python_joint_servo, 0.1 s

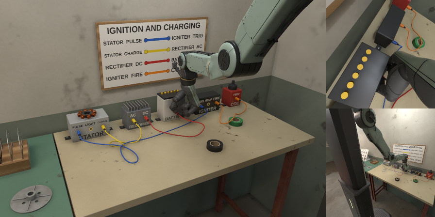R joints 11 29 53 -1 -78 92, 675 -78 36, 17 56 -81, -13 -80 -58, 0, tips 20 43 127, 25 66 130, 8 54 76, -13 52 67. Torso joints 819. Base. Camera -225 502 562, 79 -45 -42, -49 -87 1
arm.servo_j([0.184, 0.511, 0.917, -0.026, -1.364, 1.601])
arm.gripper.move(0.000)
arm.move_thumb(0.020, 0.043, 0.127)
arm.move_index(0.025, 0.066, 0.130)
arm.move_middle(0.008, 0.054, 0.076)
arm.move_ring(-0.013, 0.052, 0.067)
torso.move(0.819)
base.move(0.000, 0.000, 0.000)

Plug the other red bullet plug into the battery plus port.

arm.servo_j([0.183, 0.538, 0.879, -0.025, -1.350, 1.607])
arm.move_thumb(0.029, 0.066, 0.113)
arm.move_index(0.030, 0.044, 0.114)
